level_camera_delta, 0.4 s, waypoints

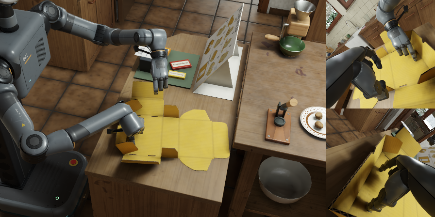R -63 1361 1155, 8 100 1, 5 -2 100, 59, tips 17 -5 123, 28 96 126, 6 44 73, -13 40 66. L 24 1235 1309, 3 99 -16, -17 17 97, 18, tips 17 -22 108, 26 -69 109, 6 -44 75, -13 -40 67. Base. Camera 2179, 3 72 70, 100 -4 0

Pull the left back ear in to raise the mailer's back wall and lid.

R500512501497500501501t500500500i500502500m500500500r500500500 L574540479514511502496t500497500i500502500m500500500r500500500 B500500500
